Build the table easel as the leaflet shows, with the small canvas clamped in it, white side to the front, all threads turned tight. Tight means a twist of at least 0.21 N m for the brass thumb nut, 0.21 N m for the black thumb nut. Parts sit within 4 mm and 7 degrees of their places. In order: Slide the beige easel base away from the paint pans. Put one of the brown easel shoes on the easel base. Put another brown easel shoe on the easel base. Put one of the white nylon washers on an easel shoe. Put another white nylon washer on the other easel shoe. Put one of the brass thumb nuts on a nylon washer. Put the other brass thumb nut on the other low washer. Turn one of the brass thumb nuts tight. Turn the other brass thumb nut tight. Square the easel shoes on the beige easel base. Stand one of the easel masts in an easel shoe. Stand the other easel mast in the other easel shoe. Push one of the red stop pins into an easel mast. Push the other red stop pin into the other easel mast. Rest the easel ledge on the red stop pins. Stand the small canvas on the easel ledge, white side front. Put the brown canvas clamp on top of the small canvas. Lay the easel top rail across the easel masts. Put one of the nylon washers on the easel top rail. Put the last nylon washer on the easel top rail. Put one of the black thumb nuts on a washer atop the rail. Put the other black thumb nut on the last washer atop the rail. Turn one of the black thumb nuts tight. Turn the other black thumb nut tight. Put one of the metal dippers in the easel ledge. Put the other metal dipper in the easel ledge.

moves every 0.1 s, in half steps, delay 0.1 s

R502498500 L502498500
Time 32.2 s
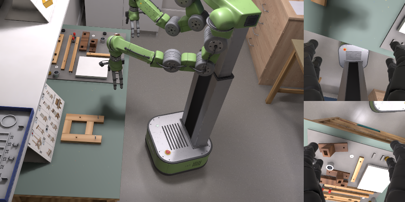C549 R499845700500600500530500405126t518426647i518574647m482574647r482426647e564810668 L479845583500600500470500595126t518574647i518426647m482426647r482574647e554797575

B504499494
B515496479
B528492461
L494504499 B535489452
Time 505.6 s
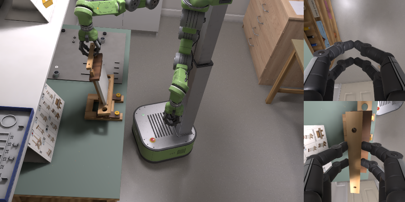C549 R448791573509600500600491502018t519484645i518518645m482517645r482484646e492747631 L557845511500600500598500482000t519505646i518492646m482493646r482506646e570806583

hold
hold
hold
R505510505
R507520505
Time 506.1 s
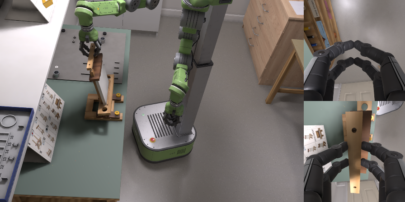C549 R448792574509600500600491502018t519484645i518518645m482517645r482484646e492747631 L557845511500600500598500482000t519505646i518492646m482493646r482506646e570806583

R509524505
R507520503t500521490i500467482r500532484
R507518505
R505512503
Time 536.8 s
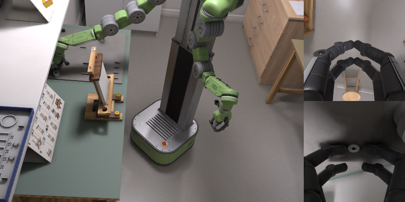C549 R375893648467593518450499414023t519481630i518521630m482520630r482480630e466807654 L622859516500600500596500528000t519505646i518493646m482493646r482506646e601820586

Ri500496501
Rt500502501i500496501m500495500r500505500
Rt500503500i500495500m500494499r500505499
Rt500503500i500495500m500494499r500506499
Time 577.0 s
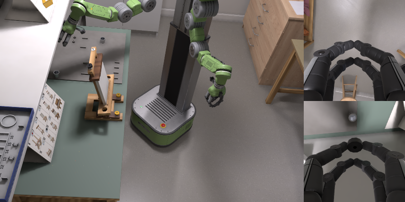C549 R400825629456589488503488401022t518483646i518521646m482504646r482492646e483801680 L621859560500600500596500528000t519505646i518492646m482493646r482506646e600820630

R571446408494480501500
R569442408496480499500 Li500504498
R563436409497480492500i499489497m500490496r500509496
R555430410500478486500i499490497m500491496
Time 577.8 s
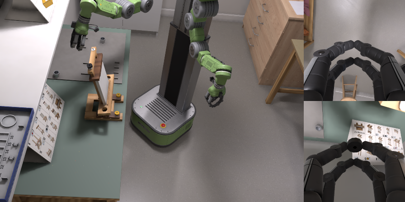C549 R427797591473593476530485406022t518483646i518520646m482504646r482493646e485779660 L621859559500600500596500528000t519506646i518493646m482493646r482506646e600820630

R575436462507472481500t501506498i498490497m500491496r500509496
R561470478511472480500i498491497m500492496
R539496492512476484500t500507498i498489497m500490496r500510496
R516504499t500506498i498491497m500492496r500508496
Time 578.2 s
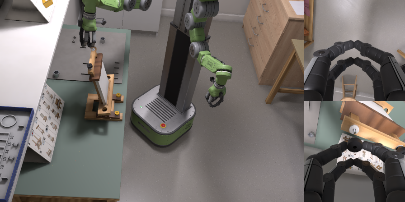C549 R442787583491597480547486413022t519482646i518520646m482504646r482493646e487762653 L621859559500600500596500528000t519506646i518493646m482493646r482506646e600820630

Ri498491497r500508497
R499500506i498491497
Ri498491497
R503502508i498491497 Li500503499
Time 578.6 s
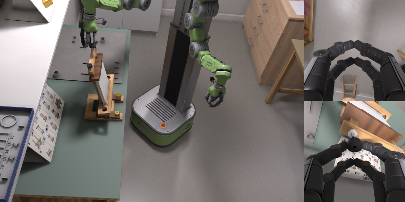C549 R443788583493598481549487414022t519482646i518520646m482504646r482492646e487760653 L621859559500600500596500528000t519506646i518493646m482493646r482506646e600820630

R506510509502498500500i498491497
R505514507i498491497
R503512506i498491497
R503510504i498491497
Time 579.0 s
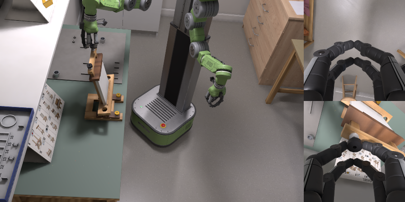C549 R444790583493598482550487414022t519482646i518520646m482504646r482492646e487761653 L621859559500600500596500528000t519505646i518492646m482493646r482506646e600820630

R503508504i498491497
R503506504i498491497
Ri498491497
Ri498491497
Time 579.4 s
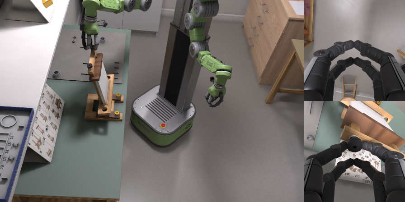C549 R444792583493598482550487414022t519482646i518520646m482504646r482492646e487763653 L621859559500600500596500528000t519505646i518492646m482493646r482506646e600820630

Ri498491497
Ri498491497
Ri498491497
Ri498491497
R499498506i498491497
Ri498491497
Ri498491497
Ri498491497
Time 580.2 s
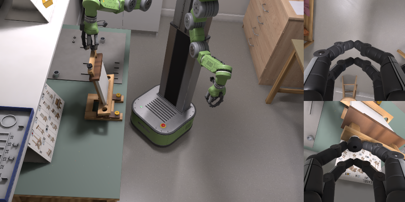C549 R444792584493598482550487414022t519482646i518521646m482504646r482492646e487763653 L621859559500600500596500528000t519505646i518492646m482493646r482506646e600820630

Ri498491497
Rt500504498i499493498m500494497r500506497
Rt500501499i500498499m500498499r500502499
Rt500499500i500501500m500501500r500499500
Rt500499500i500501500m500501500
Rt500498500i500502500m500502500r500498500 Li500504499
Rt500497500i500502500m500502500r500497500
R501500504t500494500i500506500m500507500r500492500
Rt500492500i500508500m500517500r500484500 Li500504498
Rt500495500i500506500m500518500
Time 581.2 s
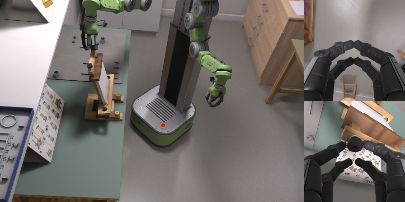C549 R444792584493598482550487414033t519477646i518525647m482509646r482487646e487763653 L621859559500600500596500528000t519506646i518493646m482493646r482506646e600820630

Rt500499500i500502500
R501496504i500498500
R497482505i500496500
R495468505
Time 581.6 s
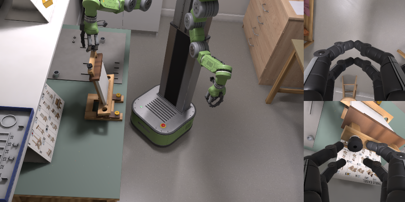C549 R444791584493598482550487414039t519474646i518529647m482525646r482475646e487763653 L621859559500600500596500528000t519506646i518493646m482493646r482506646e600820630

R493462505i500498500
R493466505
R494476503
hold
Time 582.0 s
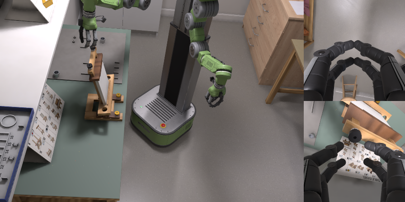C549 R442784584493598482550487414036t519474646i518526647m482526646r482474646e486757653 L621859559500600500596500528000t519506646i518493646m482493646r482506646e600820630

R501498504
Li500503499
R503496504
R512478502500496500500
R528458500500492500500
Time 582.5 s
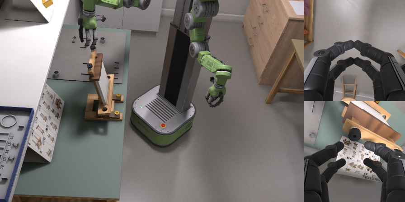C549 R443783584493598482550487414036t519474646i518526647m482526646r482474646e486756653 L621859559500600500596500528000t519505646i518492646m482493646r482506646e600820630

R558450493500488500500
R589454488500484500500
R609466485500480500500e549492492
R617482484500480498500
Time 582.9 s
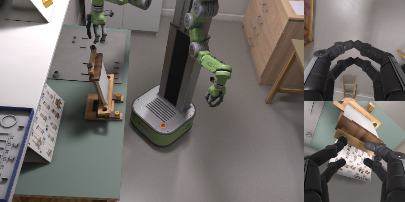C549 R457774581495598481559488420036t519474646i518526647m482526646r482474646e492750652 L621859559500600500596500528000t519505646i518492646m482493646r482506646e600820630

R615498482500480498500
R613508482502480500500
R609524485502480500500
R599536486500480498500
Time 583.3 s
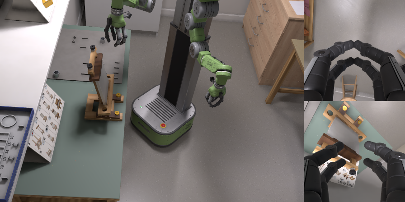C549 R481774577497598481570488429036t519474646i518526647m482526646r482474646e504752651 L621859559500600500596500528000t519505646i518492646m482493646r482506646e600820630

R572546493500484498500
R542546497500490498500
R516530501
Re502506500
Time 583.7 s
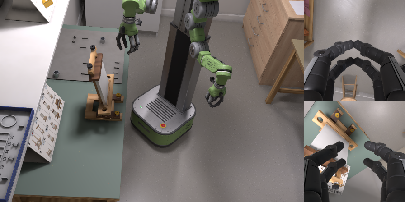C549 R495783575500598481576487436036t519474646i518526647m482526646r482474646e511760651 L621859559500600500596500528000t519505646i518492646m482493646r482506646e600820630

hold
hold
hold
B503506495
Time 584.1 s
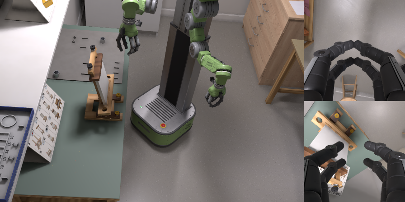C549 R494784575500598481576487436036t519474646i518526647m482526646r482474646e511761652 L621859559500600500596500528000t519505646i518492646m482493646r482506646e600820630

B507515486
B513527476
R503502491 B518537467
B523545460
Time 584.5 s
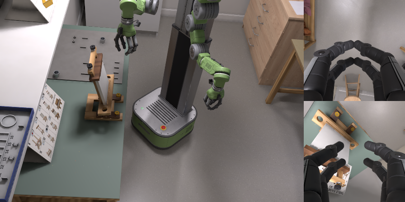C549 R491783573500598480573487433036t519474646i518526647m482526646r482474646e512761648 L617858551500600500597500524000t519505646i518492646m482493646r482506646e600820623

B526550455
B527553453
B527553453
B526550454
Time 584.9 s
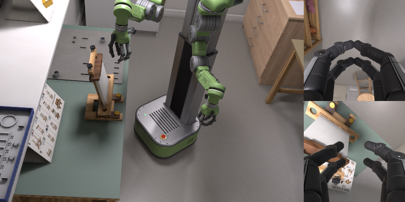C549 R483784559497598481563487424036t519474646i518526647m482526646r482474646e513761634 L605860522500600501599500511000t519505646i518492646m482493646r482506646e597820598

B524546458
B520539464
B515530473
B510519482
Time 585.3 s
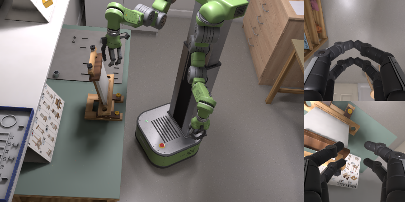C549 R474784551495598482554487417036t519474646i518526647m482526646r482474646e513761622 L591860500500600500600500499000t519505646i518492646m482493646r482506646e592820576

B504509492
B501506494
B501513490
B503524481
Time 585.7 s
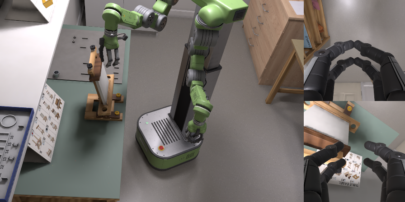C549 R472784551494598481551487415036t519474646i518526647m482526646r482474646e513761619 L587859496500600500600500496000t519505646i518492646m482493646r482506646e590820570

B504535473
B506543466
Lr500496498 B508550460
B509553457
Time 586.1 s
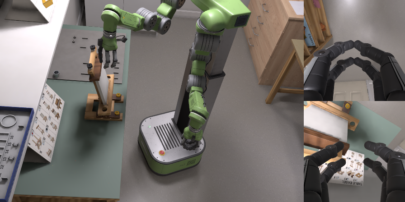C549 R470784546493598482544487411036t519474646i518526647m482526646r482474646e515761611 L580859481500600500599500488000t519505646i518492646m482493646r482506646e589820556

B508554456
B508553457
B507551458
B507546462
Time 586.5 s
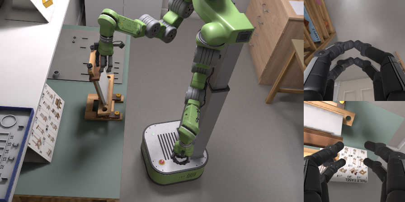C549 R466784539490598483533487406036t519474646i518526647m482526646r482474646e519761598 L567859461500600500597500475000t519505646i518492646m482493646r482506646e585820535

B506539468
B505531475
L501496506 B503521483
B501511491
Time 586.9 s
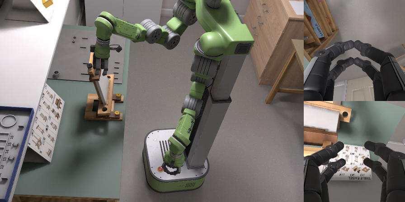C549 R462784534489598484524487404036t519474646i518526647m482526646r482474646e521761588 L556860447500600500594500466000t519505646i518492646m482493646r482506646e580820519

B499506495
B497511491
B495521483
Lr500497499 B494532474
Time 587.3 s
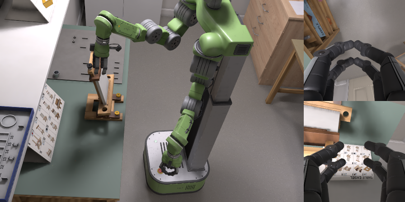C549 R462784536489598484521486403036t519474646i518526647m482526646r482474646e522761586 L553858447500600499593499464000t519505646i518492646m482493646r482506646e580820515

B493542467
B492549461
B491553457
B491555455
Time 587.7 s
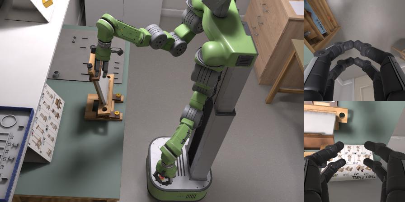C549 R464784530487598486512487402036t519474646i518526647m482526646r482474646e528761577 L546859432500600500589500455000t519505646i518492646m482493646r482506646e578820501

B491554456
B491552457
B492546462
B493540467
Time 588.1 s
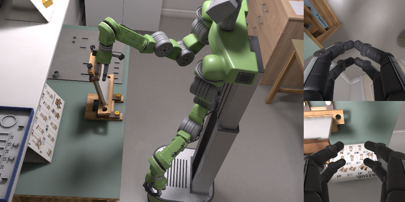C549 R465784526485598487499487401036t519474646i518526647m482526646r482474646e534761564 L533859418500600500583500444000t519505646i518492646m482493646r482506646e575820482

B494532474
B496523481
B498512490
hold
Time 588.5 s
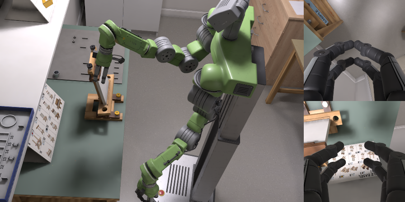C549 R465784523484598489492487401036t519474646i518526647m482526646r482474646e537761555 L526860411500600500579500438000t519505646i518492646m482493646r482506646e572820470

hold
hold
hold
hold
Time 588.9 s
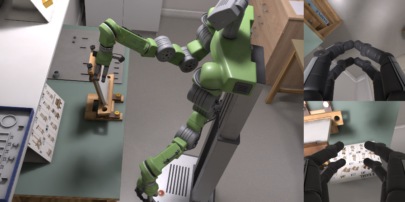C549 R465784525484598488492487401036t519474646i518526647m482526646r482474646e538761555 L526859412500600500578500438000t519505646i518492646m482493646r482506646e571820470

hold
hold
hold
hold
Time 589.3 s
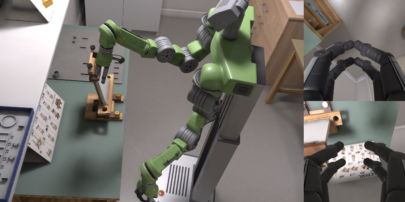C549 R465784523484598489492487401036t519474646i518526647m482526646r482474646e538761554 L526859411500600500578500438000t519505646i518492646m482493646r482506646e571820469

R501494508502486502500t499503500i500497500m500497500r500503500 L488504514495514497500t500499499i500502499m500502499r500498499
R497488507504470501500t499504500i500495500m500495500r500504500 L470514525491530491500t500516505i500485504m500485504r500515504
R493484507509452503500t500504500i500495500r500504500 L452522540484548488500t500545506i500455505m500455505r500545505
R490486512511440504500t500504500i500495500m500495500r500504500e488474502 L441522550479558485500t500561501i500439500m500439500r500558502
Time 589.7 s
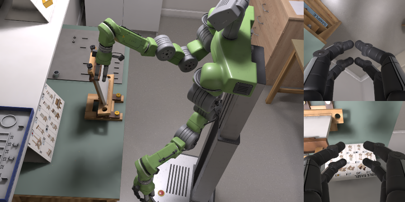C549 R464782524485598488506489401030t518477646i518523647m482523646r482477646e537759555 L522861415504600495569494427010t519513648i518487648m482488648r482512648e571821470

R488486516513432504500i500496499m500496499r500504499e484478502 L439522560477564485500t500545498i500449497m500449497r500552497
R489488520513430504500t500509497i500486495m500486496r500514496e482480503 L438520567476566488500t500529494
R489488522511428504500t500501500i500498500m500499500r500501500e483482505 L440516570476566488500i500489497r500513496
R489490522509428505500t500506498i500491497m500491497r500508497e483482507 L443512574476566488500
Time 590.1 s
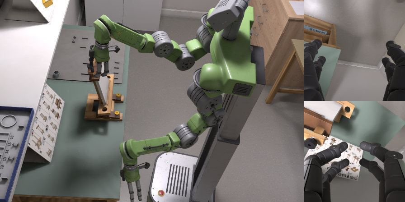C549 R461780527488599491553499415015t518483645i518514644m482514645r482485644e535754555 L508866426508596475527474407122t519569648i518431648m482432647r482568648e570824475

R489490522510428502500t500497502i500506503m500506503r500495503e481484505 L445508577474568490500t500502499
R489492520510430502500m500505502r500496502e480486503 L448508583474566492500t500499500i500501500
R487492520509428503500e481486505 L451506589475566494500t500497500
R487494522509428503500e481488507 L454502594475566494500
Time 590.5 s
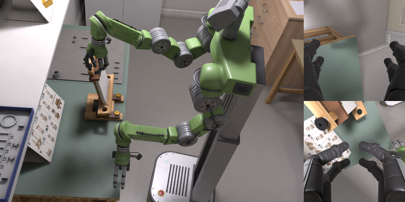C549 R458779531491599492588504453019t518482646i518517646m482517647r482483646e531750556 L496868442499589455479456413126t519572647i518430647m482430647r482570647e572825478

R487494522509428503500i500501500m500501500e483488507 L459498602475566496500i500500499
R487494522507428503500e483490507 L464496607473566498500
R489496522506428501500e483490507 L473496610474566500500
R489498522506428501500e483488507 L477492613472566500500e512502500
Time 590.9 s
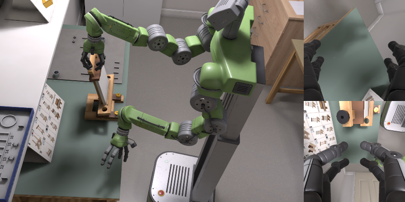C549 R455778536494600494600507504021t518481647i518519647m482519647r482481647e528747558 L486868463477579443442442443123t519569647i518431647m482430647r482570647e575826480

R489498522506428501500e485488506 L484490618472566500500e512508498
R489500522506428501500e483492507 L491488621472566502500e512510498
R489502522506428501500e483494507 L499488622470564505500e512506496
R489502522504428501500e485492506 L505486621469564507500e506502497
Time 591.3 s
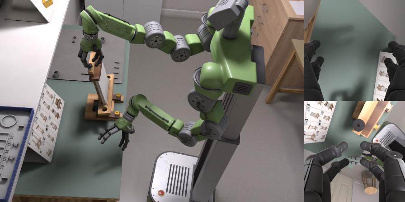C549 R452778540497600496584505554021t518481647i518519647m482519647r482481647e524745559 L482865488449566445426434490123t519569647i518430646m482430647r482570647e578827480

R491504520504428499500e485494506 L513484619467562507500e506504497
R491506520504428499500 L519482619465562510500
R493510519504428499500e487496506 L523480618463560512500e503506495
R493512519502428500500 L524482616462558514500
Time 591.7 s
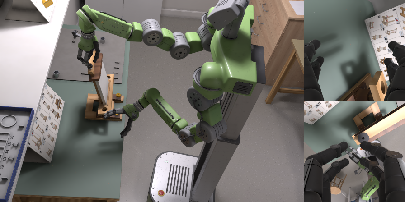C549 R449779544499600498546502589021t518481647i518519647m482519647r482481647e521742560 L484861514423550459436434539123t519569647i518430646m482430647r482570647e579828479

R495516517502428498500e489508506 L528494615457556513500
R498520514502432498500 L528508615453552511500
R502526510502446498500 L526522613449550510500
R505526507500464498500e498522502 L517530611447546508500e493506521
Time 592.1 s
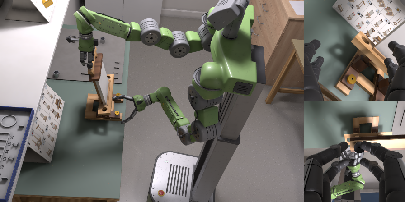C549 R448783548502600499497501600021t518481647i518519647m482519647r482481647e519743562 L489860540408532480465449579123t519569647i518430646m482430647r482570647e578829481

R507516503500482500500 L499536608442540507500e478502566
L481538598440532505500e472494581
L472530577450524504500
R504500501500500500500 L474524551462516502500
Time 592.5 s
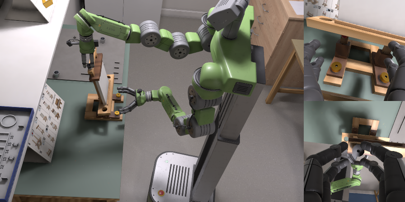C549 R448786548502600500485500599021t518481647i518519647m482519647r482481647e520746562 L488868562403522494491486599123t519569647i518430646m482430647r482570647e574829495

L484512525478508499500
hold
hold
L499498496
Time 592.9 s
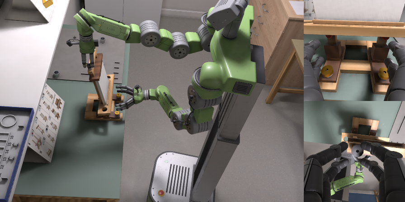C549 R448786548502600500485501599021t518481647i518519647m482519647r482481647e520746562 L485870567402521496496500600123t519569647i518430646m482430647r482570647e571828502

R504500499
hold
hold
R502500500 L500500498
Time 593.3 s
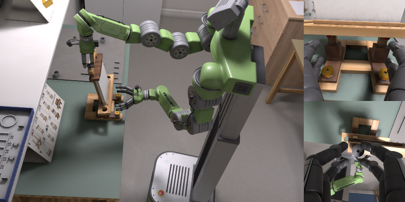C549 R448787548502600500485500599021t518481647i518519647m482519647r482481647e520746562 L484870567402521496496500600123t519569647i518430646m482430647r482570647e571828502

L500500498
hold
hold
L502498500
R504502501 L490500504500502500500
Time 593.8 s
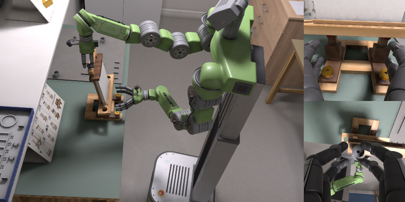C549 R448787548502600500485500599021t518481647i518519647m482519647r482481647e519746562 L484870566402521496496500600123t519569647i518430646m482430647r482570647e571828502

R505504507 L471504509500504502500
R506506511 L463506508500506502500
R504508512 L470506505
R504506510 L480504503
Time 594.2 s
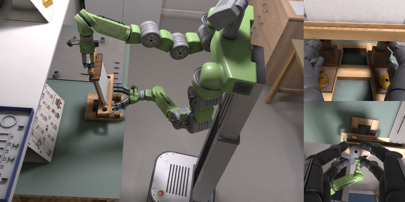C549 R448788550502600500485500599021t518481647i518519647m482519647r482481647e520747562 L478871568402521499499500600123t519569647i518430646m482430647r482570647e569828503

L486500502
L492500499
hold
hold
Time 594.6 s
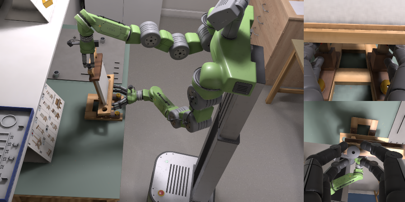C549 R448789551502600500485501599021t518481647i518519647m482519647r482481647e520748563 L475872568402521499499500600124t519570647i518430646m482430647r482570647e567828505

Lt499500500
Li500500501
hold
hold
R504498497
